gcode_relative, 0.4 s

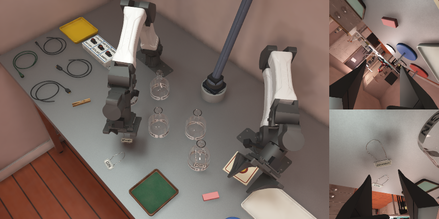R 391 -61 846, 25 22 -94, -66 75 0, 60. L 272 346 906, 89 4 -44, -31 78 -54, 75. Camera 729 522 1819, -41 -46 -79, -74 67 0

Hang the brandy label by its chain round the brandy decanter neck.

T1 G91 G1 X3.2 Y5.3 Z-15.3 A0.4 B-0.6 C0.5 S59.9
